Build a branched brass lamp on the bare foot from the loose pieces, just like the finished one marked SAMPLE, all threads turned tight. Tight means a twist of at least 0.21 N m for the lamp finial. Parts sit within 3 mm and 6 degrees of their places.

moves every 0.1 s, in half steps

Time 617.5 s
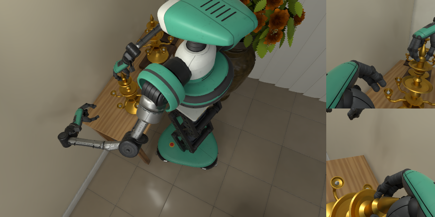C563 R422741424501600499400501498024t514527624i524566624m506567624r490542557l478542551e509686482 L386742370557567548535533413043t515483624i524424626m507425626r490460566l479461560e446718314

R496498501502612501500i499496499r500501499
R497498501502612501500
R499496502503602499500e448510425
R499496502503582499500
R499496502503556499500
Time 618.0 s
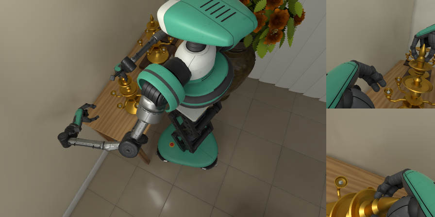C563 R422741424500600499434500575024t514527624i523566624m506567624r490542556l478542551e498691467 L386742369557566548535534413043t515483624i524424626m507425626r490460566l479461560e446718314

R499498502503528499500
Rt505515496r500501500
Rt505516496i499494499m500492498
hold
Rt503513497i499495499m500494498
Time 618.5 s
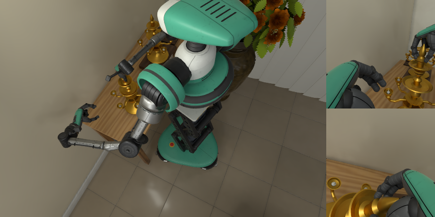C563 R422741424500600500444500583024t515527624i523566624m506567625r490543556l478542551e496692463 L386742369557566548535534413043t515483624i524424626m507425626r490460566l479461560e446718314

Rt501505499i500498499m500498499
R500498500500496500500t499500500i500501500m500501500e500492506
R500498500500494500500t500499500i500502500m500502500
R500498500500492500500t500499500i500503500m500503500
R502500501501476498500t500498500i500503500m500503500
